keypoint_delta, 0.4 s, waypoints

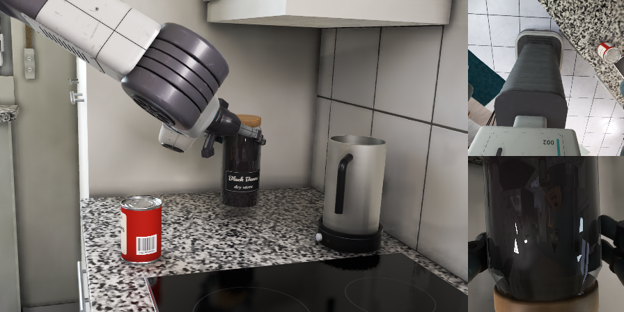R 23 219 1195, 44 44 78, -87 0 49, 83, tips 0 -52 145, 12 48 146, -12 49 146. L -366 -203 1173, 0 100 0, 89 0 -46, 126, tips 0 75 145, 12 -74 147, -12 -74 147. Camera 405, 1 21 98, 100 -4 0

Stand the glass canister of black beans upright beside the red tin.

R470485358489501504515502491t500530497i500473497m500474497 L499500499500499500500499500
